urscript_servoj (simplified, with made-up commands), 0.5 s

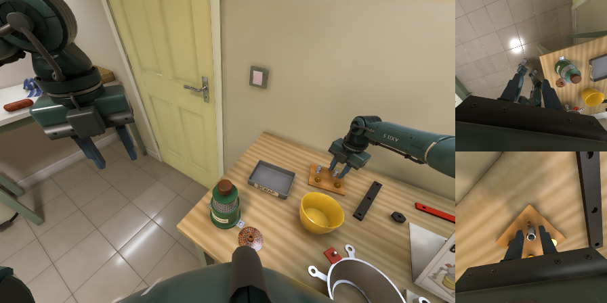R joints 81 35 -105 43 -80 70 -119, 598 -368 36, 1 1 -100, -80 -59 -1, 32. L joints 125 62 -101 125 -64 97 -87, 334 235 316, -1 0 -100, 50 -87 0, 44. Torso joints 492. Base. Head 5 42. Camera 113 7 546, 74 6 -67, 9 -100 0
right: servoj([1.4126, 0.6044, -1.8367, 0.7571, -1.3928, 1.2217, -2.0689])
right: rq_move(181)
left: servoj([2.1880, 1.0781, -1.7644, 2.1838, -1.1251, 1.6931, -1.5131])
left: rq_move(153)
set_torso([0.492])
set_base([0.000, 0.000, 0.0000])
set_head([0.0857, 0.7343])

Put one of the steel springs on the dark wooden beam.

right: servoj([1.4116, 0.6065, -1.8367, 0.7582, -1.3930, 1.2204, -2.0701])
right: rq_move(219)
set_head([0.0829, 0.7343])
